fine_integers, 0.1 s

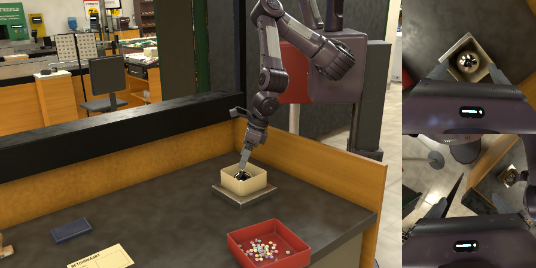R 307 37 585, 0 0 -100, 0 100 0, 110. L 390 429 132, 36 0 -93, -1 -100 0, 97. Camera 315 1538 632, 18 -92 -34, -98 -17 -5
30656,3691,58476,10,-31385,27,11000,39026,42933,13210,-30873,190,-5691,9682

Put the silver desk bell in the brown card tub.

30616,3730,58487,12,-31389,31,11000,37671,42992,16257,-30890,209,-5686,10856
